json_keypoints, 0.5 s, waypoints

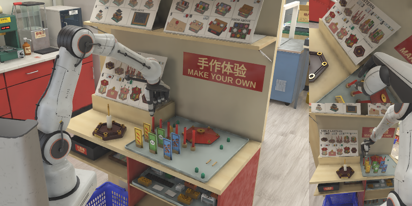R 646 -225 146, -2 1 -100, 100 -1 -2, 5, tips 21 47 177, 22 85 178, 9 62 106, -14 57 94, -30 56 84. Base. Camera -814 -572 831, 90 21 -39, 22 -97 0
{"arm": {"points": [648.2, -225.8, 266.0, 633.6, -225.0, 146.3, 659.0, -225.2, 145.9], "thumb": [21.1, 46.8, 176.7], "index": [22.1, 85.3, 177.8], "middle": [9.1, 61.8, 105.6], "ring": [-13.8, 57.0, 93.9], "little": [-30.4, 55.7, 84.3]}, "base": [0.0, 0.0, 0.000]}

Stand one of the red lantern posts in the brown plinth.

{"arm": {"points": [648.4, -227.2, 229.1, 634.6, -226.3, 109.2, 660.6, -226.2, 109.0], "thumb": [21.1, 46.4, 176.0], "index": [21.5, 86.0, 177.9], "middle": [9.1, 61.6, 105.5], "ring": [-13.8, 57.1, 94.1], "little": [-30.1, 55.7, 84.3]}, "base": [-0.1, 0.0, 0.000]}
